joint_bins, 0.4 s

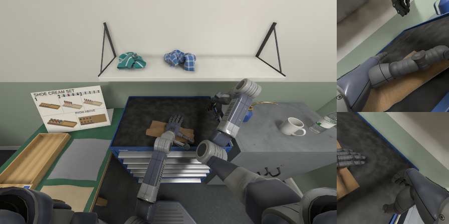R joints -8 52 35 82 -5 -107 -35, 566 -253 1072, -17 10 -98, 96 26 -14, 70, tips 15 4 124, 21 89 126, 4 89 125, -13 89 122, -27 91 109. L joints 94 -24 -111 88 -15 -36 -6, 529 -57 936, 37 -16 -92, -87 29 -40, 96, tips 122 -2 33, 27 -142 99, 4 -153 102, -18 -143 99, -40 -123 85. Torso joints 687. Base. Head 0 46. Camera 115 0 1549, 70 0 -72, 0 -100 0

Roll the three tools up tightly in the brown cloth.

128 128 128 128 128 128 128 187 128 128 128 128 128 128 128 128 128 128 128 128 128 128 128 54 138 175 163 87 116 180 255 128 128 128 128 128 128 128 128 128 128 128 128 128 128 128 128 128 128 128 128 128
